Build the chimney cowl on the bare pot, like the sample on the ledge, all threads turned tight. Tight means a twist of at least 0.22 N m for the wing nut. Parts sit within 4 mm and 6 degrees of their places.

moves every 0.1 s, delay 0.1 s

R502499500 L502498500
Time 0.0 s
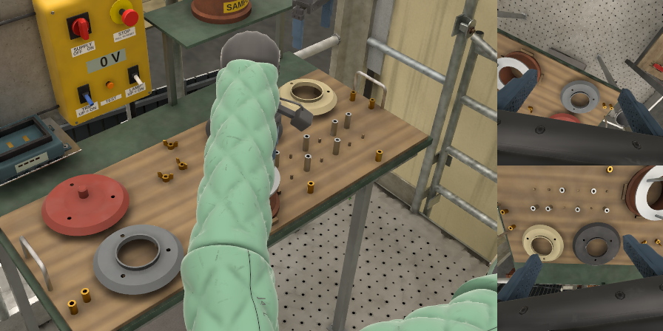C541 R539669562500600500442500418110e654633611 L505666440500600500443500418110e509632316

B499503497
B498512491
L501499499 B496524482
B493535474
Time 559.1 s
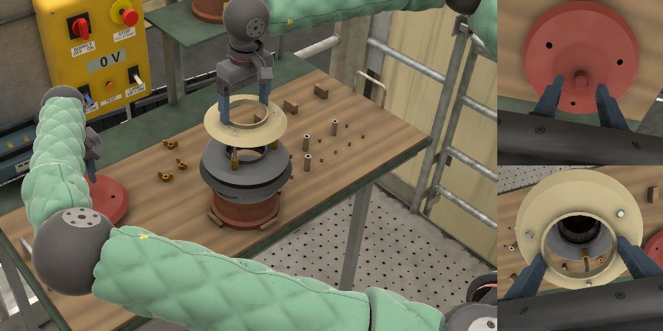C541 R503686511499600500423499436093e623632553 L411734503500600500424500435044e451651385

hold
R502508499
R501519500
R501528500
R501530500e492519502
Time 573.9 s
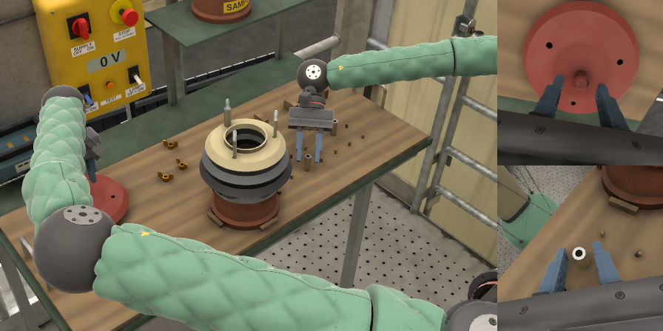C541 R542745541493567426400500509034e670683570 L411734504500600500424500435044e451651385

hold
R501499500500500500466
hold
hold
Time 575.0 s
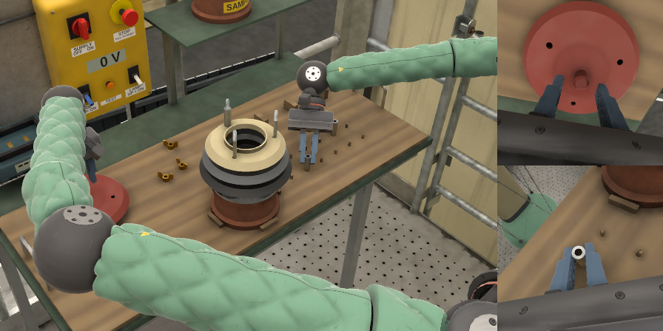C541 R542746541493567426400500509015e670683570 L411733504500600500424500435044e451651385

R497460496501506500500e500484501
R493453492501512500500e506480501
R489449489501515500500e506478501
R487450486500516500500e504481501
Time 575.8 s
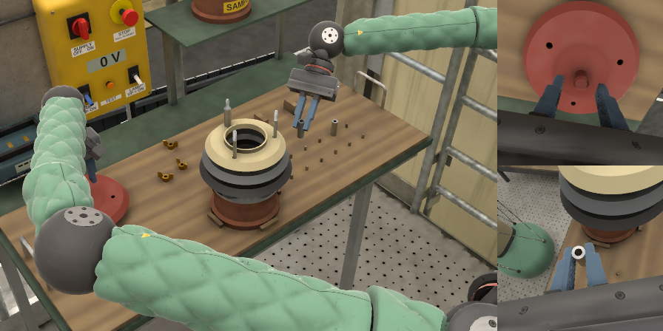C541 R534711533470568433409500541015e677665571 L411734503500600500424500435044e451652385

R486452480500517500500
R485453478500517501500
R483456476499517501500
R482459473499516501500e487466494
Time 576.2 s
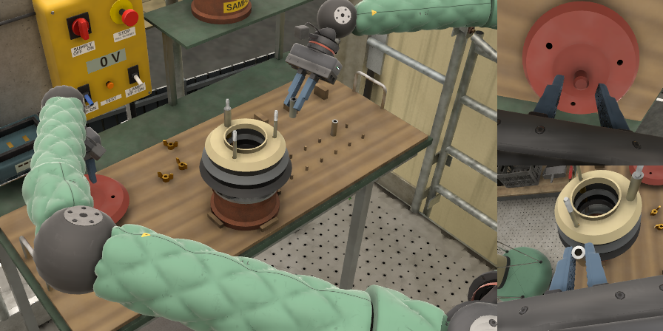C541 R528692526456568442420500560015e679652569 L411734503500600500424500435044e451651385

R482467472499515501500
R484478475500512501500
R490492483500507501500
R496500493
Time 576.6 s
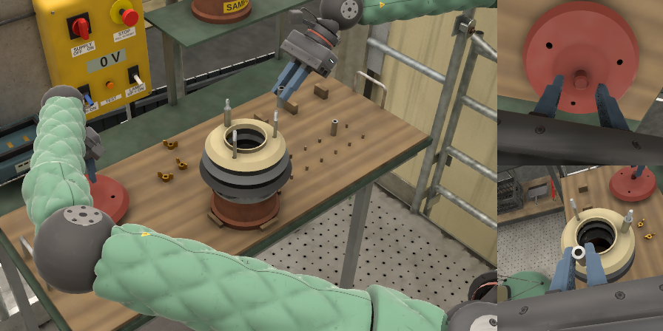C541 R519677513442567454437500578015e675637566 L411733503500600500424500435044e451651385

R501502499499501501500
R502500500
hold
hold
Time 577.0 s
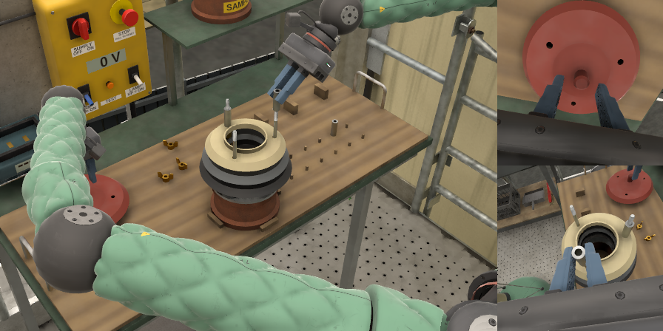C541 R518677512440566455440500580015e674636566 L411734504500600500424500436044e451651385

hold
hold
R501500500
R501501499501500499500
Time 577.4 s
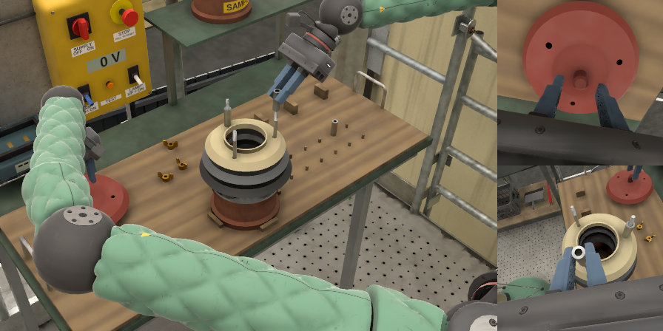C541 R518677511440566455440500580015e674636566 L411734503500600500424500435044e451651385

R501503499
R501503499
R502505500
R502505500
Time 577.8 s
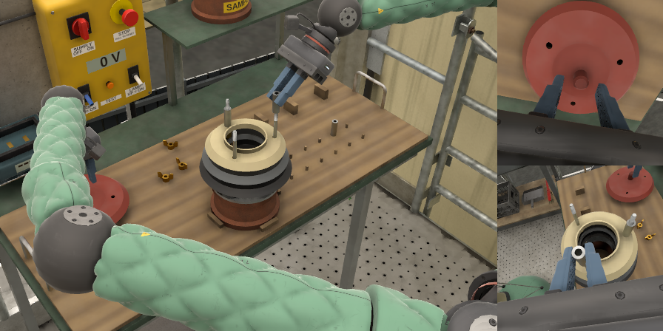C541 R517678511441568456440500580015e673635566 L411734503500600500424500435044e451651385

hold
hold
hold
hold
hold
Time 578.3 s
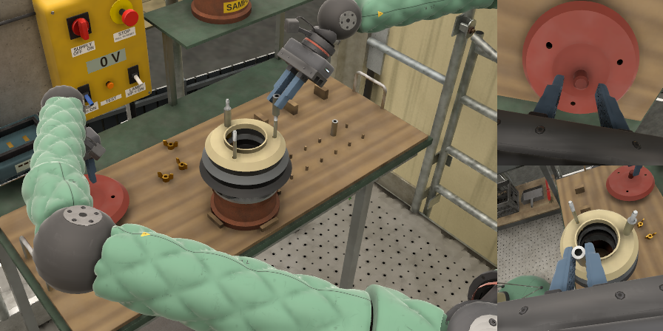C541 R518680511441567456440500580015e673636566 L411733503500600500424500435044e451651385

R502499500
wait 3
R502508499
R502518499
R502527500e493516504
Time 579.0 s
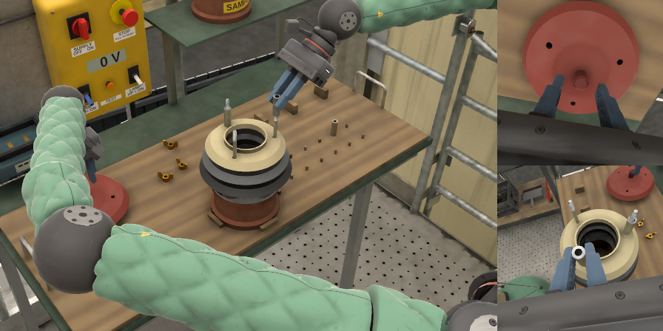C541 R518682511441568456440500580015e673637566 L411733503500600500424500435044e451651385

R502530500e493516504
R501535499
R501518500500500500516
R502506499
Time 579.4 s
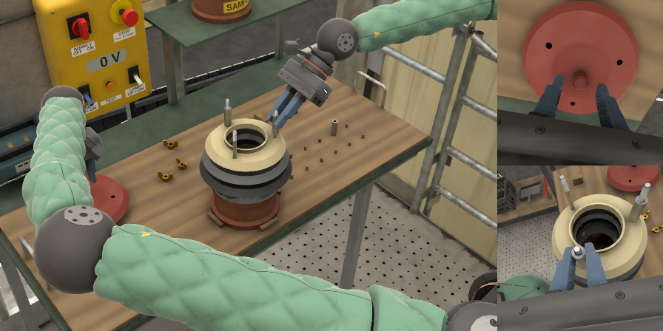C541 R518694511441567455440500580015e672641567 L411734503500600500424500435044e451651385

hold
hold
hold
hold
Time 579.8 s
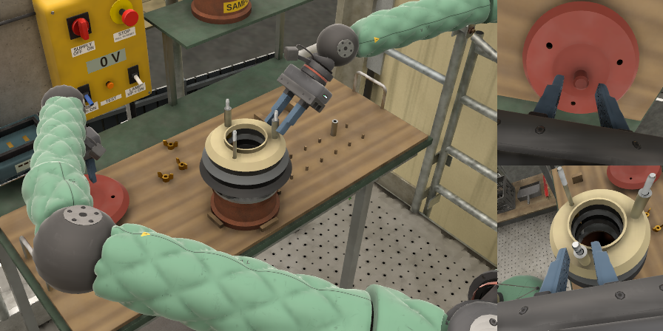C541 R518696511441567456440500580031e672642567 L411733503500600500424500435044e451651385

hold
hold
hold
R512495507
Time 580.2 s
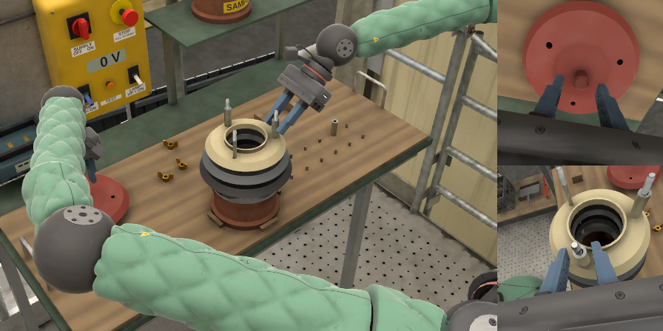C541 R518696511441567456440500580031e672642567 L411734503500600500424500435044e451651385

R523493517500501500500
R533494530500508500500
R535498538500515500503e542495496
R535505544500518500500e543493494
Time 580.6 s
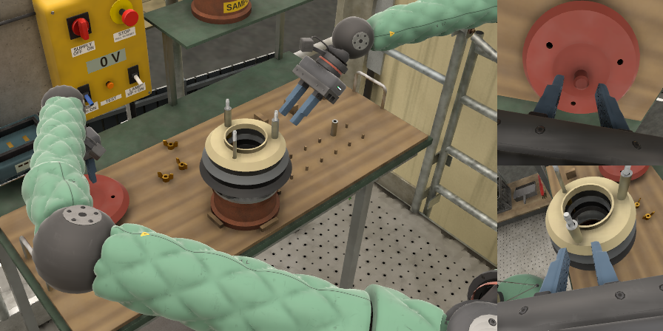C541 R528694521437567460447500585031e683643568 L411734504500600500424500436044e451651385

R531512545500519499500
R529518548500519499500
R527520547501519500500
R526524546501519500500e522501495
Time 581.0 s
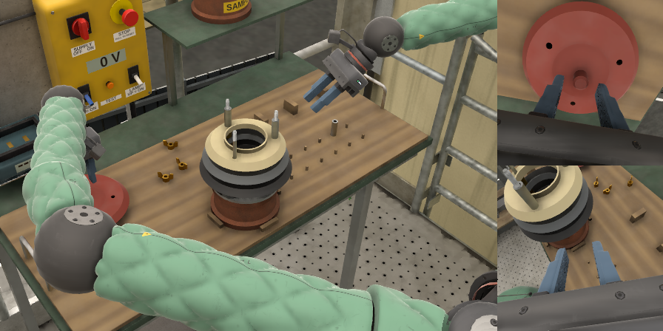C541 R539699538430567476468500595034e702640564 L411733503500600500424500435044e451651385

R526525546500520500500e518500495
R524528545500520500500
R523530543500519500500e512520501
R522534541500519500500e511530503
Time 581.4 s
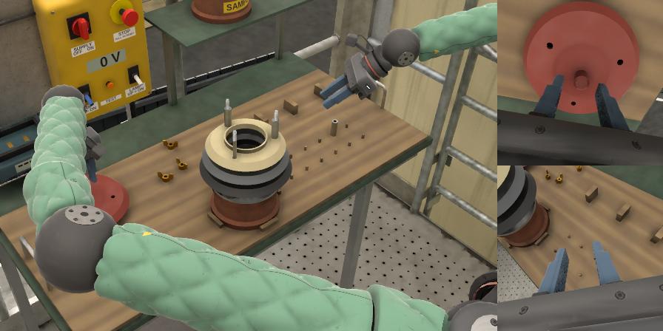C541 R551712560426567500500500600034e713641561 L411733504500600500424500435044e451651385

R522538540501520500500e507534504
R518541534501519500500e500533505
R514542527501518500500e496532506
R509537516500515500500e492527506
